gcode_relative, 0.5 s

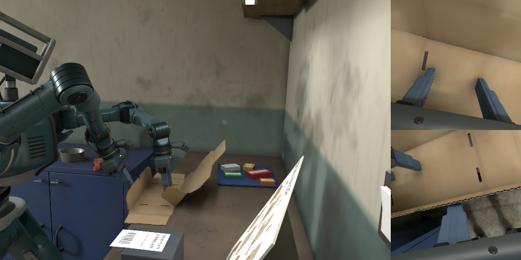R 393 36 954, 48 12 -87, -8 -98 -18, 0. L 510 139 916, 15 -1 -99, -6 -100 0, 62. Base. Camera 617 -1068 1352, -1 98 -18, 100 1 3

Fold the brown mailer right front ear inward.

T1 G91 G1 X-27.5 Y-71.1 Z-15.5 A2.0 B15.3 C2.9 S0.2
